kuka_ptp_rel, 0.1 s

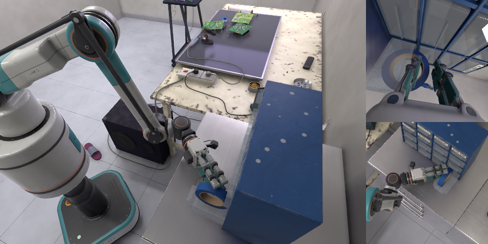R joints 35 70 164 90 -64 -2, 485 -589 113, -15 -99 0, 3 0 100, 35. Torso joints 204. Camera 266 -771 704, 35 57 -74, 83 -56 -4

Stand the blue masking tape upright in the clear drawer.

PTP_REL {A1 -0.57, A2 0.12, A3 0.09, A4 0.00, A5 -0.57, A6 0.00}
